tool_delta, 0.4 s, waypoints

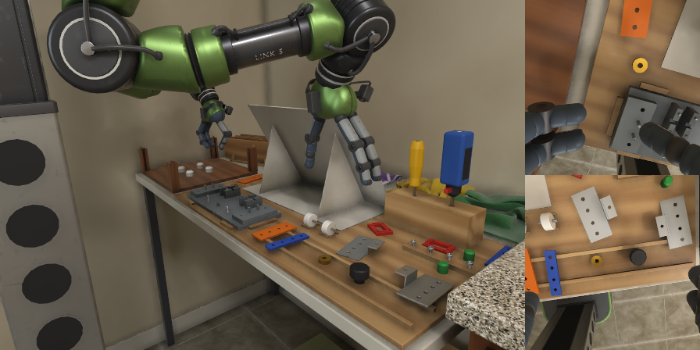R 121 161 590, 10 100 2, 54 -4 -84, 126, tips 0 -75 146, 12 74 147, -12 74 147. L -161 225 1112, 0 100 0, 72 0 -70, 41, tips 0 29 129, 12 -28 131, -12 -28 131. Base. Camera 366, -1 28 96, 100 5 0

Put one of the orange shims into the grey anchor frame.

R501499500i500500500 L624524599498501501500t500501500i500500500m500500500 B500500500
